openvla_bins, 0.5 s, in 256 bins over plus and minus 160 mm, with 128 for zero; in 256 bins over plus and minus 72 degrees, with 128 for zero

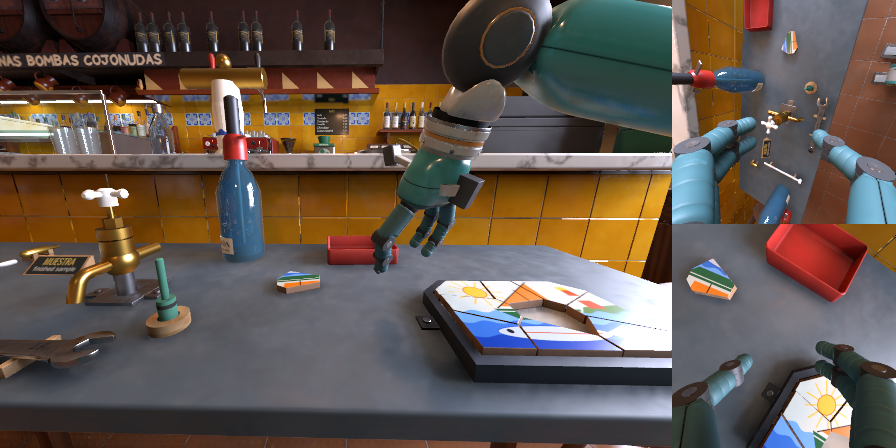R 97 41 320, -13 80 58, 81 -25 52, 69, tips 0 -44 146, 12 42 147, -12 42 146. L -238 -188 159, -1 79 62, 7 61 -79, 61, tips 0 40 146, 12 -38 146, -12 -38 147. Base. Camera 183, 0 -98 -21

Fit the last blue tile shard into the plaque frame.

36 128 154 120 97 111 140 128 128 128 128 128 128 128 128 128 128 128 128 128 128 128 124 128 128 128 128 128 128 128 128 128 128 128 128
